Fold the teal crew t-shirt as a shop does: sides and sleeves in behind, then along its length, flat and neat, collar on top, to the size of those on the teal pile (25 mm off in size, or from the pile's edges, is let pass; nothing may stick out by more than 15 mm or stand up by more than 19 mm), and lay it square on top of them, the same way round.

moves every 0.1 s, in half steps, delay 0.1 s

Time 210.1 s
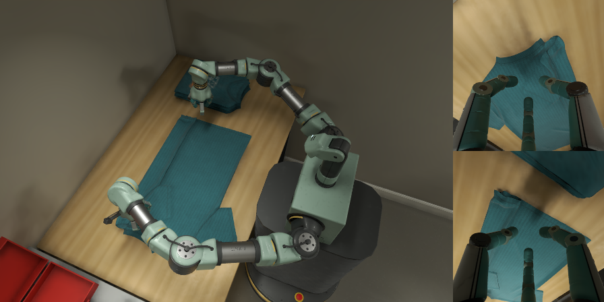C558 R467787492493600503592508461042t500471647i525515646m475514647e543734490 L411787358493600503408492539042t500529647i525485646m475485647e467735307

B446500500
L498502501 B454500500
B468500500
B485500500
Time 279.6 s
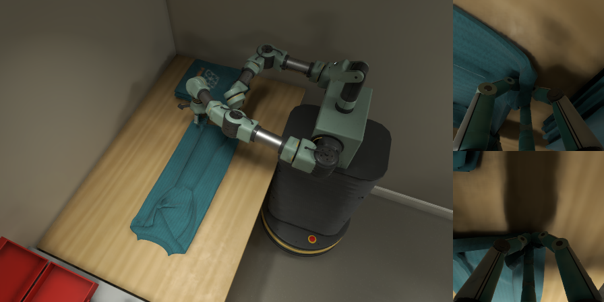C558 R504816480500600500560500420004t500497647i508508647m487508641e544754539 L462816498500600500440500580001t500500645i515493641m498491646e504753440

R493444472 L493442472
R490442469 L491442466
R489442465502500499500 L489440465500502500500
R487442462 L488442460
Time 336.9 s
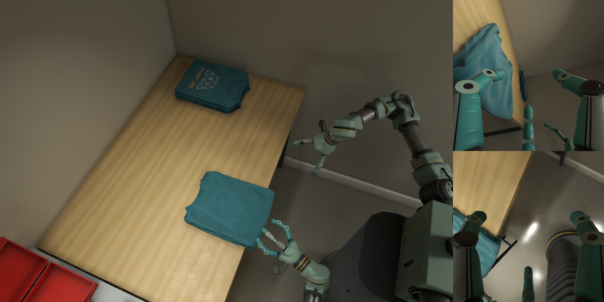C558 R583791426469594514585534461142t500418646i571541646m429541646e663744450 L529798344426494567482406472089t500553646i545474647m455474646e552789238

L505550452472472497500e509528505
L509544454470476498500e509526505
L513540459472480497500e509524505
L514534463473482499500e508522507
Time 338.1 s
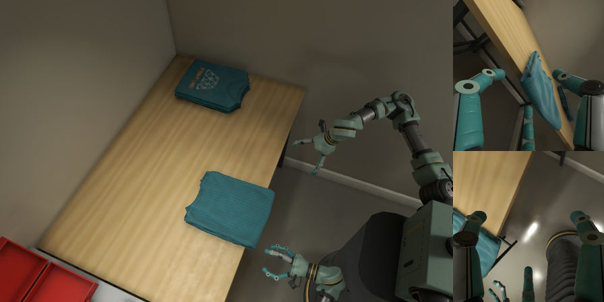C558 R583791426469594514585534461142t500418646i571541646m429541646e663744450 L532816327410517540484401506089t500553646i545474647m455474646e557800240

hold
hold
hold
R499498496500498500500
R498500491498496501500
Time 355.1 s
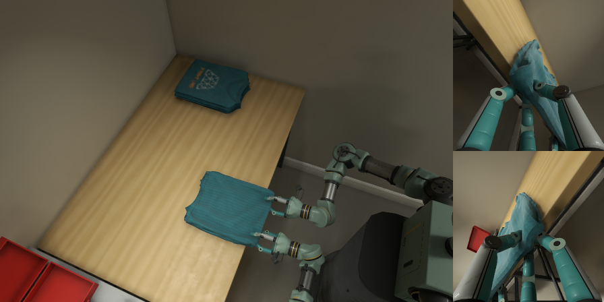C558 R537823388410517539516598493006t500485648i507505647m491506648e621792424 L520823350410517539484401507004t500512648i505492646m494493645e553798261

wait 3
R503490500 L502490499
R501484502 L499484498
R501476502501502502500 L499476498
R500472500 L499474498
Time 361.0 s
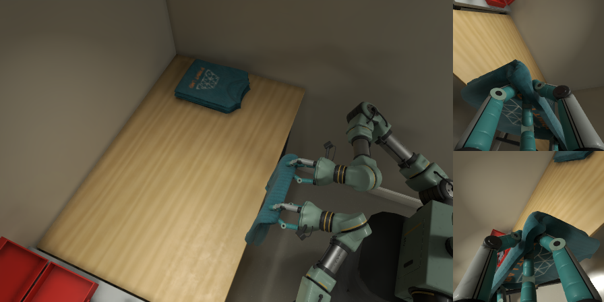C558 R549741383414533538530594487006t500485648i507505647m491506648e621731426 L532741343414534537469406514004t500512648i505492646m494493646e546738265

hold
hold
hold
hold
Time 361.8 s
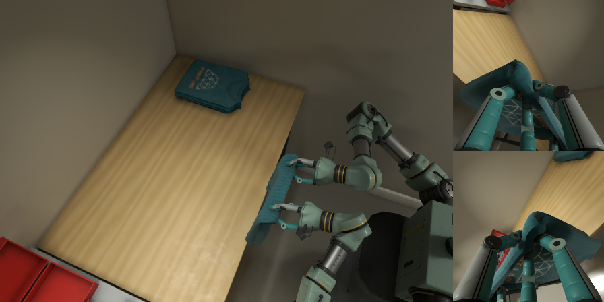C558 R549741383414533538530594487006t500485648i507505647m491506648e621731426 L532741343414534537469406514004t500512648i505492646m494493645e546738265

hold
hold
R506502498499502496500 L507502497500500497500
R507508497498502494500 L509508495499500496500
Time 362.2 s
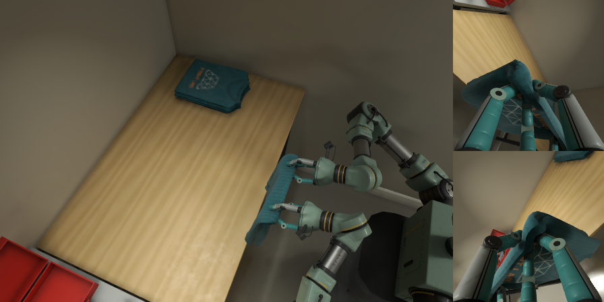C558 R549741383414533538531594487006t500485648i507505647m491506648e621731426 L532741343414534537469406514004t500512648i505492646m494493645e546738265

R511512494495500491500 L513514494497500493500
R513516494495500491500 L515516493495500491500
R513518494494500489500 L516518495497500490500
R516522495496500488500 L516522495496500488500
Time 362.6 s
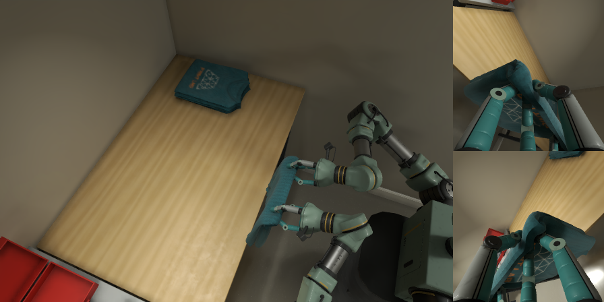C558 R551744382416539537535592484006t500485648i507505647m491506648e621730426 L533744343415539537464408516004t500512648i505492646m494493646e546736264

R515524493494500487500 L515524493496500488500
R515528493493500485500t500516492 L516526492494500487500
R513530494492500484500 L516528492493500485500
R513532494493500482500 L516532495493500485500
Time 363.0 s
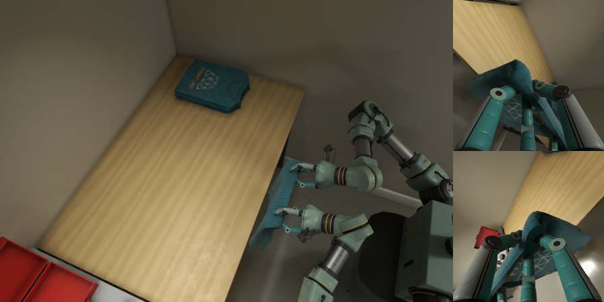C558 R553749381419547536543589481006t500485648i507505647m491506648e621729426 L536749342419546536458411518004t500512648i505492646m494493646e547735264

R513534494493500482500 L513534494492500484500
R512534496493500482500 L512536496493500482500
R511536494492500484500 L511536494493500482500e494526502
R511538494491500482500 L511540494492500481500e494528502
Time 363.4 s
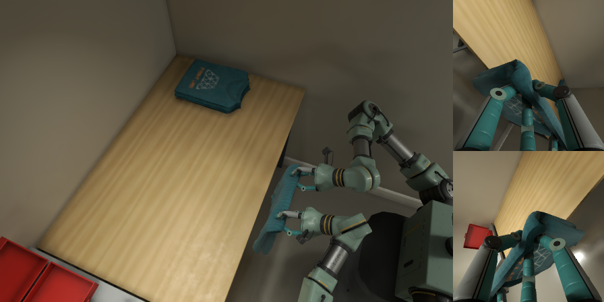C558 R555756380424556534551583478006t500485648i507505648m491506648e621730426 L538755341424555533449417522004t500512648i505492646m494493646e547735263

R511542494491500482500 L509540495492500481500
R510542497492500481500 L510542497492500481500
R509542498492500481500 L510544497492500481500
R509544498491500479500e490534503 L509544495492500481500
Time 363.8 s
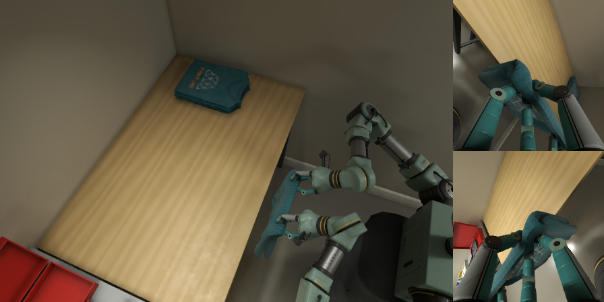C558 R556763380431566530560575474006t500486648i507505648m491506648e621732427 L539763341430565531440424526004t500512648i505492646m494493646e546738264

R507546497491500479500 L507546497491500479500
R507546497491500479500 L506546498491500479500
R505544496492500481500 L504546499491500479500
R506544498492500481500 L506546498491500479500
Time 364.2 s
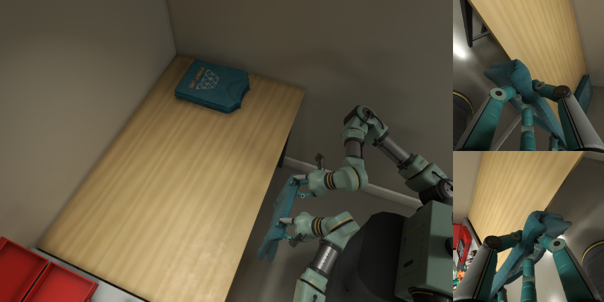C558 R557772379440575527569566470006t500486648i507505648m491506648e619737427 L540772340439574527432433529004t500512648i505492646m494493646e545742264

R504546499491500479500 L503546497491500479500
R504546499491500479500 L503544497491500479500
R503544500491500479500 L502544499491500479500e495546507
R503544497491500479500 L502544499491500479500e496544508
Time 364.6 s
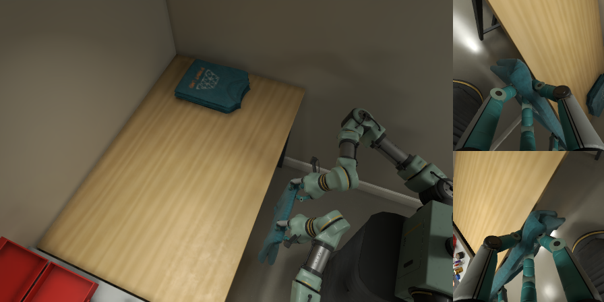C558 R558781379449583522576555467006t500486648i507505648m491506648e618741428 L541780340449583523424444533004t500512648i505492646m494493646e545747264

R503542497491500479500 L502544499491500479500
R502542499491500479500 L502542499492500481500
R503540500492500481500 L502540499492500481500
R503540500491500482500 L503540497492502481500
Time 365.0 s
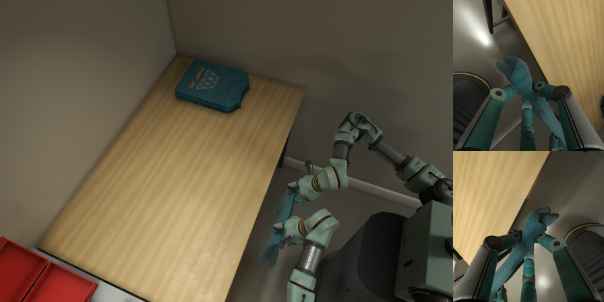C558 R558789379460590518582544464006t500486647i507505648m491506648e617746428 L541788340459589518418455535004t500512648i505492646m494493646e544753265

R502538499492500484500 L502540499492500481500
R502536499492500484500 L502538499492500484500
R502534499493500485500 L503536500493500485500
R503532500493500485500 L503532500493500485500
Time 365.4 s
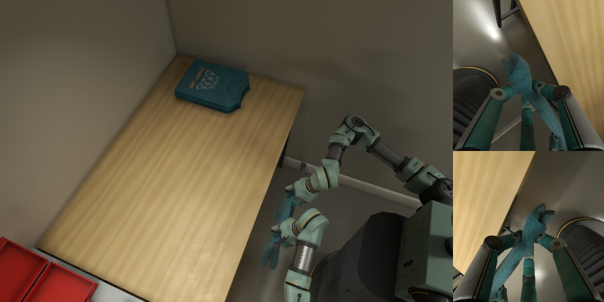C558 R558796379470594513586533462006t500486647i507505648m491506648e616751427 L541796340469594514414466537004t500512648i505492646m494493646e544757266

R503532500494500487500 L502530499493500485500
R502528499494500487500 L502528499494500487500
R502526499494500487500e489532493 L502526499496500488500
R502524499496500488500e491530495 L502524499496500488500
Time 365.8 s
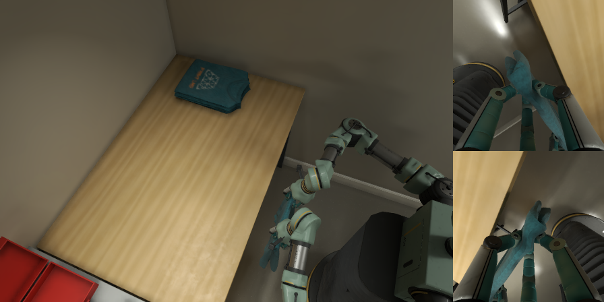C558 R559802379478597510589524461006t500486647i507505648m491506648e615755427 L541802340477597510411475539004t500512648i505492646m494493646e544761267

R502520499497500490500 L500520500497500490500
R503518500497500493500 L502518499495500491500
L502510499
R503502500
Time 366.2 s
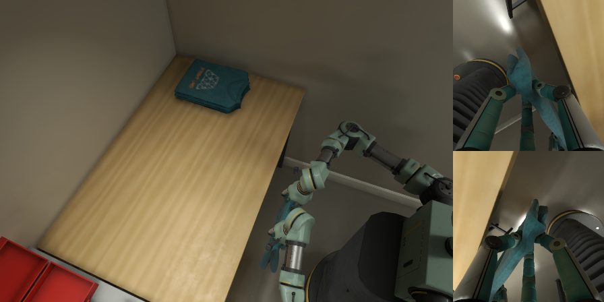C558 R559806379484598507590518461006t500486647i507505648m491506648e614758426 L541806340484598508410482539004t500512648i505492646m494493646e544764267

hold
R502498499
hold
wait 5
B503500500
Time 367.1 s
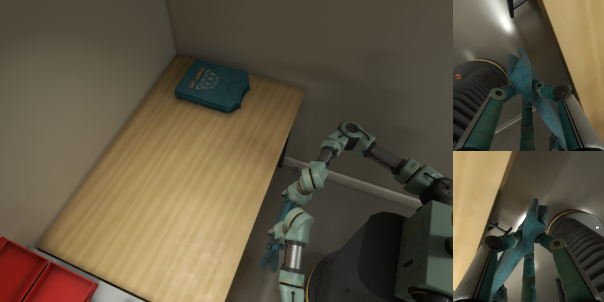C558 R559806379484598507590517460006t500486647i507505648m491506648e614759426 L541806340484598507410482539004t500512648i505492646m494493646e544764268

B509500500
B517500500
B524500500
B532500500
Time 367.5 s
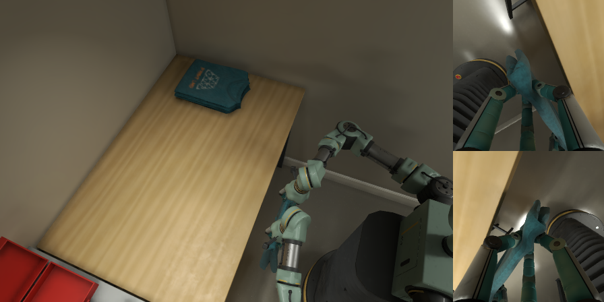C558 R555806380484598507590518461006t500486647i507505648m491506648e611759427 L538806341484598507410482539004t500512648i505492646m494493646e541764269

B538500500
B543500500
B548500500
B551500500
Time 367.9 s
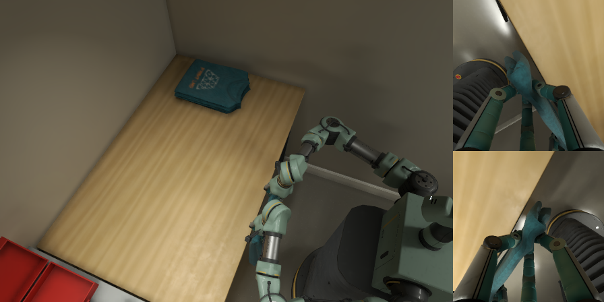C558 R539806387484598507590517460006t500486647i507505648m491506648e597759433 L522806348484598507410482539004t500512648i505492646m494493646e527764275

B553500500
B554500500
B555500500
B553500500
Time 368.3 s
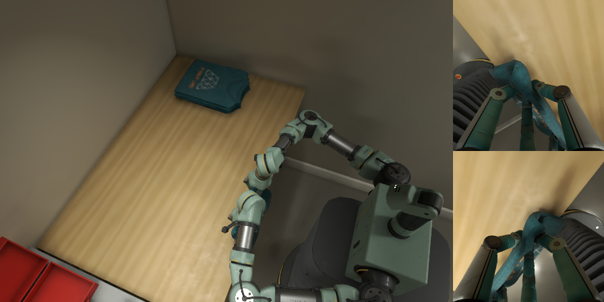C558 R519806396484599507590517460006t500486647i507505648m491506648e577759442 L502806357484598507410483539004t500512648i504492646m494493646e507764284

B551500500
B547500500
B542500501
B537500501
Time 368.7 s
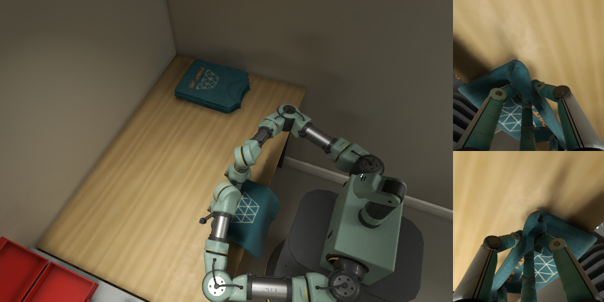C558 R500806404484599507590517460006t500486647i507505648m491506648e558759451 L483806365484598507410483539004t500512648i504492646m494493646e488764292

B531500500
B523500500
B515500500
B508500500
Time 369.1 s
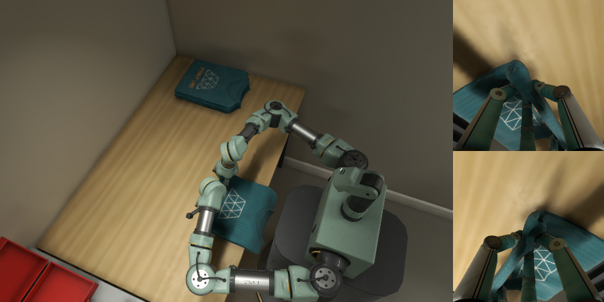C558 R489806409484599507590517461006t500486647i507505648m491506648e546759456 L472807370484599507410483539004t500512648i504492646m494493646e476764297

hold
hold
hold
hold
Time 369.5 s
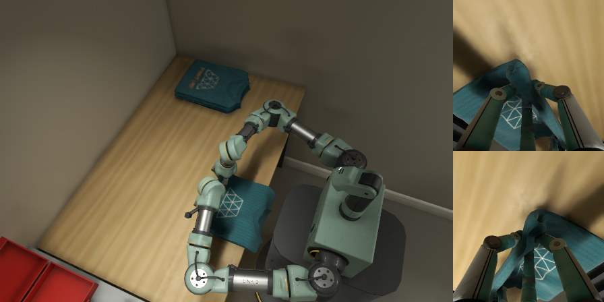C558 R488806409484598507590518461006t500486647i507505648m491506648e544759457 L471806370484598507410482539004t500512648i504492646m494493646e474764298

hold
hold
hold
hold
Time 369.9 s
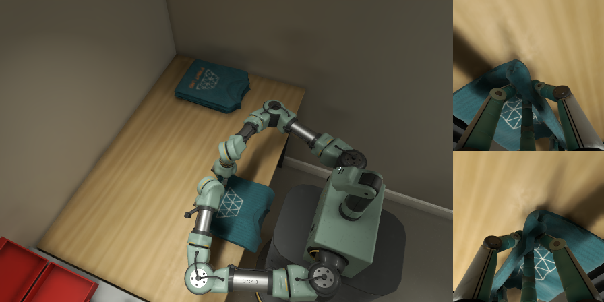C558 R488806409484599507590517461006t500486647i507505648m491506648e544759457 L471806370484598507410483539004t500512648i504492646m494493646e474764298

hold
hold
hold
hold
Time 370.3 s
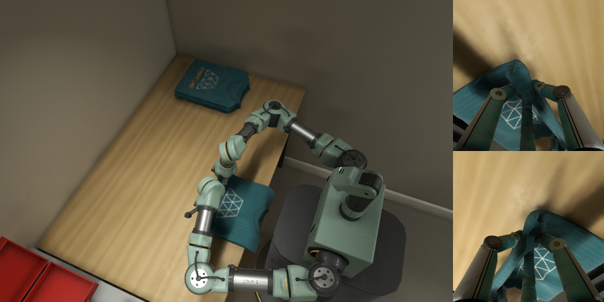C558 R488806409484598507590517461006t500486647i507505648m491506648e544759457 L471806370484598507410482539004t500512648i504492646m494493646e474764298

hold
hold
hold
hold
